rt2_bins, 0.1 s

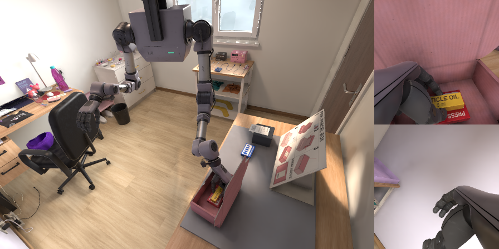R 459 -290 310, 47 4 -88, 88 8 47, 54, tips 15 12 125, 24 81 125, 5 81 125, -14 81 122, -35 82 110. L 557 377 58, 44 -17 -88, -22 -97 8, 13, tips 14 -24 124, 21 -59 126, 5 -45 62, -12 -43 56, -28 -40 51. Base. Camera 1017 403 865, -74 -24 -63, -24 97 -8

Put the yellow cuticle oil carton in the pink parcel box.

0 128 128 128 128 128 128 110 128 128 128 128 128 128 128 128 128 128 128 128 128 128 128 128 128 128 128 128 128 222 129 129 128 128 128 128 128 128 128 128 128 128 128 128 128 128 128 128
